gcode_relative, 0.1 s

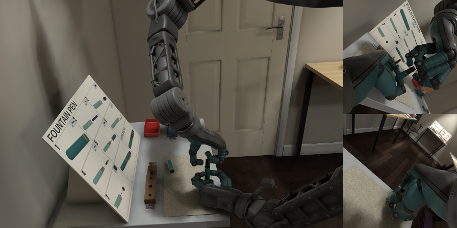R 216 2 77, 4 2 -100, -99 -16 -5, 12, tips 17 28 106, 17 66 107, 6 43 74, -10 40 66. L 221 -11 45, 16 -99 0, -99 -16 1, 3, tips 18 -33 107, 19 -58 108, 6 -45 63, -10 -43 56. Base. Camera 309 643 559, 0 -90 -44, -100 3 -6

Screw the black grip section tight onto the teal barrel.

T1 G91 G1 X0.0 Y0.0 Z0.0 A0.0 B0.0 C0.0 S12.8
T2 G91 G1 X0.0 Y0.0 Z0.0 A0.0 B0.0 C0.0 S0.0
